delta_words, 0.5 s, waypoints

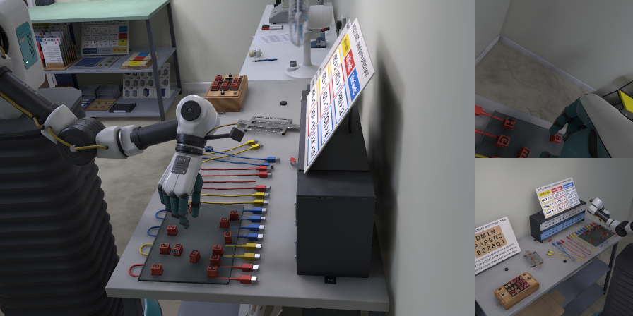R -141 606 853, 0 100 0, -38 0 -92, 14, tips 15 27 124, 16 67 126, 6 44 74, -10 40 66, -21 39 59. Base. Camera 1570, -3 48 88, 100 7 0

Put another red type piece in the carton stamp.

R left 2 down 97 tipaway 0 open 1t500500500i500500500m500500500r500500500l500500500 B500500500
